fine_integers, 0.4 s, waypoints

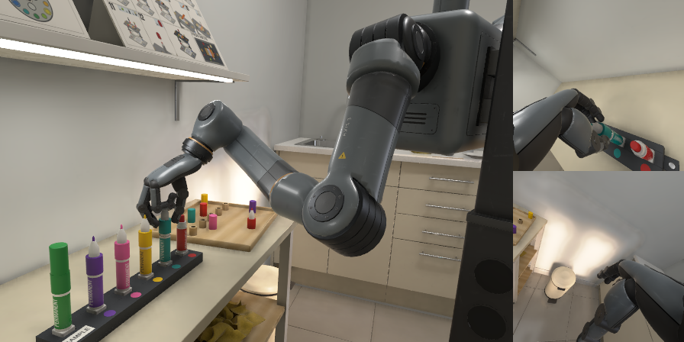R 380 -424 282, 0 -1 -100, 100 -1 0, 96, tips 17 -13 122, 29 106 123, 6 107 125, -18 107 121. L 396 438 123, 0 0 -100, -28 -96 0, 26, tips 17 -26 123, 25 -68 125, 6 -68 124, -13 -40 67. Base. Camera -230 814 358, 69 -70 -18, -71 -71 4
37985,-42422,28208,22273,22088,-64,9600,1683,-1272,12193,2906,10597,12349,560,10700,12461,-1797,10680,12108,39581,43823,12250,-31086,4460,33,2575,1694,-2586,12347,2542,-6789,12463,560,-6832,12426,-1310,-4012,6650,0,0,0

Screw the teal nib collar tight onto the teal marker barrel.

38025,-42355,28201,22271,22093,-65,9600,1682,-1267,12195,2905,10594,12350,560,10697,12462,-1797,10676,12109,39580,43824,12053,-31084,4471,48,416,1789,-3638,12163,2513,-6091,12374,560,-6331,12336,-1310,-4012,6450,2,2,2
